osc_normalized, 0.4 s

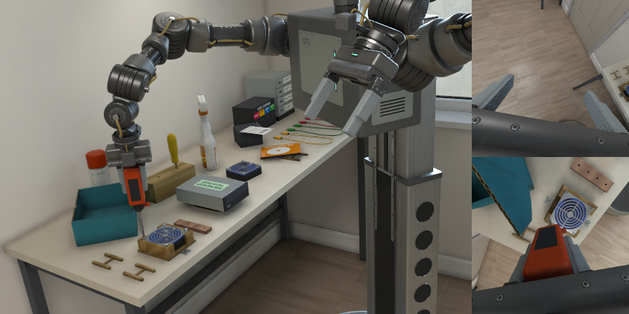R 629 -131 975, 1 -2 -100, -97 23 -1, 42. L 373 459 1256, 64 3 -76, 2 -100 -2, 110. Base. Camera 790 1184 1520, -30 -88 -35, -93 36 -10

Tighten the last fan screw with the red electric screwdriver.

[-0.111, 0.022, 0.123, 0.007, 0.015, 0.035, 0.42, 0.000, 0.000, 0.000, 0.000, 0.000, 0.000, -1.00, 0.000, 0.000, 0.000]
